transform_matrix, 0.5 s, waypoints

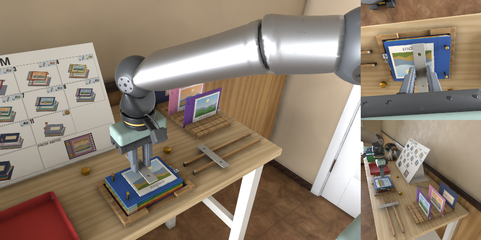R 499 418 85, 5 -5 -100, 1 100 -5, 21. Camera 51 685 536, 65 -54 -53, -61 -79 6
matrix: -0.999 0.014 0.046 0.499 0.012 0.999 -0.052 0.418 -0.047 -0.051 -0.998 0.085; gripper: 0.021

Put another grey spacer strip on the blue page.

matrix: -0.998 0.015 0.055 0.496 0.011 0.998 -0.062 0.474 -0.055 -0.061 -0.997 0.077; gripper: 0.016
